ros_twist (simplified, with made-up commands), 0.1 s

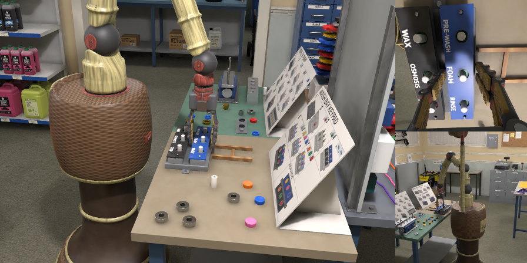R 445 -102 872, 0 0 -100, 99 14 0, 65. Base. Camera 736 -1306 1498, -22 87 -43, 97 26 2

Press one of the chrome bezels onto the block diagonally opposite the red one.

twist: {linear: {x: -0.007, y: 0.001, z: 0.004}, angular: {x: 0.00, y: 0.00, z: 0.00}}
gripper: {position: 0.070}
cmd_vel: {linear: {x: 0.000, y: 0.000}, angular: {z: 0.00}}
